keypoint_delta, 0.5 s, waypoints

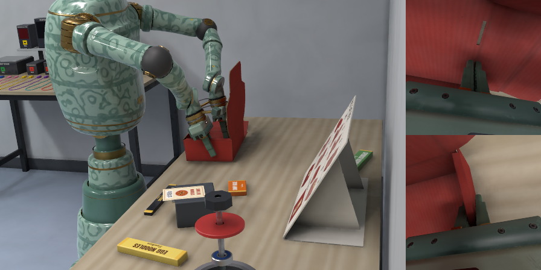R -9 648 1780, 37 93 -9, -24 0 -97, 10. L 45 669 2023, 17 98 -5, 22 1 98, 2. Base. Camera 686, -2 31 95, 100 7 0

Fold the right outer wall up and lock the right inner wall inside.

R501522500500500497501500506 L500508500501499500503500509 B500500500
